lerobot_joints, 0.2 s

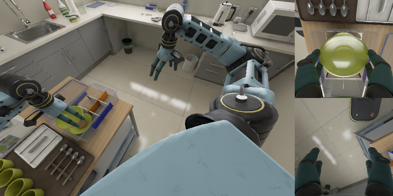R joints 62 75 -45 118 -88 109 130, 399 -331 231, 0 0 -100, 0 100 0, 112, tips 19 -66 131, 19 66 131, -19 66 131, -19 -66 131. L joints 69 42 -68 102 -104 100 88, 475 168 135, 0 0 -100, 85 53 0, 109, tips 19 63 131, 19 -62 132, -19 -62 132, -19 63 131. Torso joints 710. Base. Camera 113 -40 578, 46 -31 -83, -55 -83 0
{"right_j1.pos": 61.7, "right_j2.pos": 75.1, "right_j3.pos": -44.9, "right_j4.pos": 118.0, "right_j5.pos": -88.0, "right_j6.pos": 108.7, "right_j7.pos": 130.4, "right_grip.pos": 100, "right_thumb_x.pos": 18.6, "right_thumb_y.pos": -65.9, "right_thumb_z.pos": 131.2, "right_index_x.pos": 18.6, "right_index_y.pos": 65.7, "right_index_z.pos": 131.2, "right_middle_x.pos": -18.6, "right_middle_y.pos": 65.7, "right_middle_z.pos": 131.2, "right_ring_x.pos": -18.6, "right_ring_y.pos": -65.7, "right_ring_z.pos": 131.2, "left_j1.pos": 69.1, "left_j2.pos": 42.4, "left_j3.pos": -68.3, "left_j4.pos": 102.3, "left_j5.pos": -103.9, "left_j6.pos": 99.8, "left_j7.pos": 88.0, "left_grip.pos": 97, "left_thumb_x.pos": 19.0, "left_thumb_y.pos": 62.6, "left_thumb_z.pos": 131.1, "left_index_x.pos": 18.6, "left_index_y.pos": -62.3, "left_index_z.pos": 131.7, "left_middle_x.pos": -18.6, "left_middle_y.pos": -62.0, "left_middle_z.pos": 131.7, "left_ring_x.pos": -18.6, "left_ring_y.pos": 63.0, "left_ring_z.pos": 131.4, "t1.pos": 710.2, "forward.pos": 0.0, "left.pos": 0.0, "turn_left.pos": 0.0}

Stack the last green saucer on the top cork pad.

{"right_j1.pos": 61.7, "right_j2.pos": 75.1, "right_j3.pos": -44.9, "right_j4.pos": 118.0, "right_j5.pos": -88.0, "right_j6.pos": 108.7, "right_j7.pos": 130.4, "right_grip.pos": 100, "right_thumb_x.pos": 18.6, "right_thumb_y.pos": -65.8, "right_thumb_z.pos": 131.2, "right_index_x.pos": 18.6, "right_index_y.pos": 65.7, "right_index_z.pos": 131.2, "right_middle_x.pos": -18.6, "right_middle_y.pos": 65.7, "right_middle_z.pos": 131.2, "right_ring_x.pos": -18.6, "right_ring_y.pos": -65.7, "right_ring_z.pos": 131.2, "left_j1.pos": 68.5, "left_j2.pos": 42.4, "left_j3.pos": -68.6, "left_j4.pos": 102.0, "left_j5.pos": -104.5, "left_j6.pos": 99.1, "left_j7.pos": 87.8, "left_grip.pos": 84, "left_thumb_x.pos": 18.7, "left_thumb_y.pos": 51.3, "left_thumb_z.pos": 133.8, "left_index_x.pos": 19.6, "left_index_y.pos": -45.4, "left_index_z.pos": 134.7, "left_middle_x.pos": -18.6, "left_middle_y.pos": -45.1, "left_middle_z.pos": 135.2, "left_ring_x.pos": -17.6, "left_ring_y.pos": 50.0, "left_ring_z.pos": 134.4, "t1.pos": 710.2, "forward.pos": 0.0, "left.pos": 0.1, "turn_left.pos": 0.0}
